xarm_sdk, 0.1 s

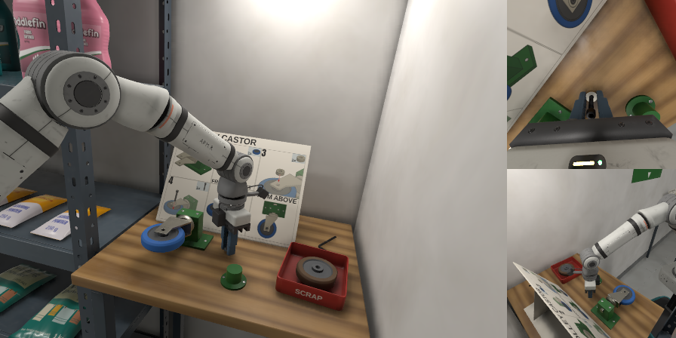R 681 -74 20, 0 0 -100, -34 -94 0, 19. Base. Camera 148 -485 469, 79 53 -32, 58 -81 10
arm.set_servo_cartesian([681.5, -73.8, 19.9, -179.9, 0.0, -19.8])
arm.set_gripper_position(149)
base.move(0.0, 0.0, 0.0)

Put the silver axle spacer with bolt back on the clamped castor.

arm.set_servo_cartesian([681.6, -73.8, 51.6, -179.9, -0.2, -19.8])
arm.set_gripper_position(0)
